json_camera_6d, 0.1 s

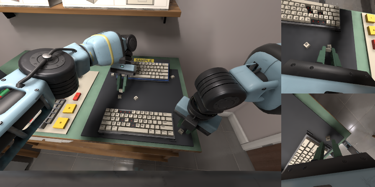R 161 124 377, 0 63 77, 73 53 -43, 25. L -95 -24 508, -16 96 24, -97 -20 15, 17. Base. Head 0 51. Camera 431, 0 -62 -78
{"right": {"position": [0.161, 0.124, 0.377], "rotation": [0.682, -0.566, 0.463, 0.731, 0.526, -0.434], "gripper": 0.025}, "left": {"position": [-0.095, -0.024, 0.508], "rotation": [-0.192, 0.207, -0.959, -0.969, -0.195, 0.151], "gripper": 0.017}, "base": [0.000, 0.000, 0.000], "head": [0.001, 0.898]}

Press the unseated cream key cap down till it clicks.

{"right": {"position": [0.161, 0.124, 0.377], "rotation": [0.682, -0.566, 0.463, 0.731, 0.526, -0.434], "gripper": 0.025}, "left": {"position": [-0.093, -0.027, 0.504], "rotation": [-0.197, 0.266, -0.944, -0.969, -0.199, 0.146], "gripper": 0.014}, "base": [0.000, 0.000, 0.000], "head": [0.002, 0.898]}
